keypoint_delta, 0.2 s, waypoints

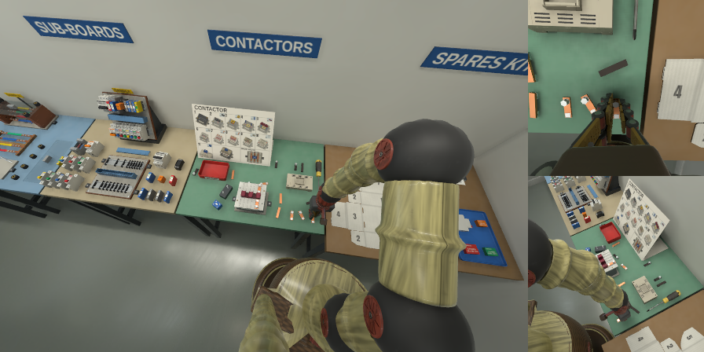R 243 908 276, 0 100 0, 100 0 -7, 10. Camera 933, 0 88 47, 100 0 0

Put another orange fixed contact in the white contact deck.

R499493501504500500495500500
